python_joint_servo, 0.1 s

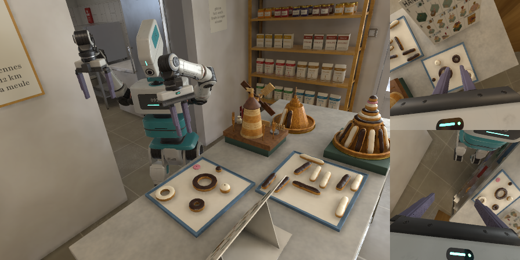R joints 158 10 -136 58 -23 111 -149, 416 -146 466, 0 0 -100, 0 100 0, 128. L joints 128 22 -108 42 -75 109 58, 583 303 377, 15 14 -98, 68 -73 0, 31. Torso joints 375. Base. Camera 1376 581 822, -85 -25 -47, -23 97 -11
right.servo_j([2.763, 0.171, -2.380, 1.004, -0.407, 1.936, -2.598])
right.gripper.move(0.128)
left.servo_j([2.238, 0.388, -1.879, 0.730, -1.315, 1.898, 1.019])
left.gripper.move(0.031)
torso.move(0.375)
base.move(0.000, 0.000, 0.000)

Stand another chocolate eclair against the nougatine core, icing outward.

right.servo_j([2.762, 0.169, -2.379, 1.002, -0.406, 1.937, -2.597])
left.servo_j([2.239, 0.445, -1.892, 0.807, -1.324, 1.885, 1.105])
left.gripper.move(0.038)
